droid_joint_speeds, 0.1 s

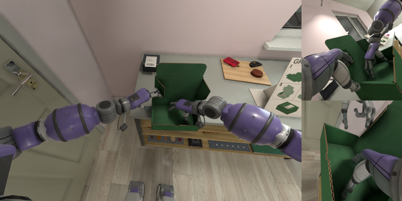R joints 52 49 -69 101 54 -36 -3, 426 -118 815, 3 3 -100, 61 79 4, 96, tips 15 -13 122, 24 105 124, 7 105 125, -10 41 66. L joints 42 50 -65 111 -30 -7 76, 432 26 916, 41 -49 -77, -49 59 -64, 71, tips 15 -4 124, 26 -92 125, 6 -89 125, -10 -40 66. Torso joints 500. Base. Head 5 55. Camera 116 7 1382, 57 5 -82, 9 -100 0

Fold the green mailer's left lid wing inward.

[0.00, 0.01, 0.00, 0.00, 0.00, 0.00, 0.00, 0.00, 0.004, -0.030, -0.014, 0.000, 0.000, 0.000, 0.000, 0.000, 0.000, 0.000, 0.000, 0.000, -0.14, 0.24, 0.16, 0.00, 0.01, 0.25, 0.00, 0.25, 0.000, 0.000, 0.000, 0.000, 0.000, 0.000, 0.000, 0.000, 0.000, 0.000, 0.000, 0.000, 0.000, 0.000, 0.000, 0.00, 0.00, 0.00]
